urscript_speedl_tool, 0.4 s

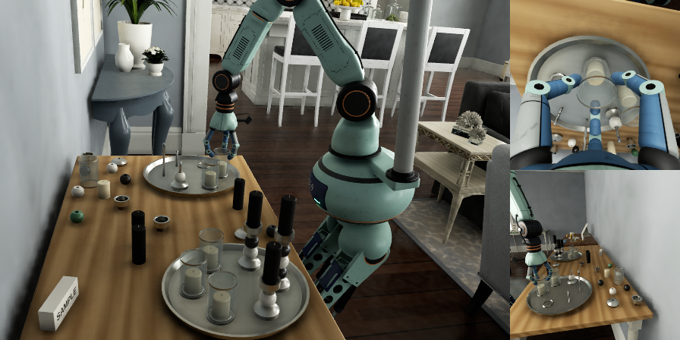R -64 558 1444, 0 100 0, -15 0 -99, 51, tips 0 -31 145, 31 18 146, -30 18 146. Base. Camera 650, 4 39 92, 100 -9 0

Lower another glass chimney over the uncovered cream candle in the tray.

speedl(in_tool([0.000, -0.001, 0.018, 0.00, 0.00, 0.00]), a=5)
rq_move(189)
set_thumb([0.000, -0.004, 0.002])
set_index([0.000, 0.000, 0.000])
set_middle([0.000, 0.000, 0.000])
set_base([0.000, 0.000, 0.000])
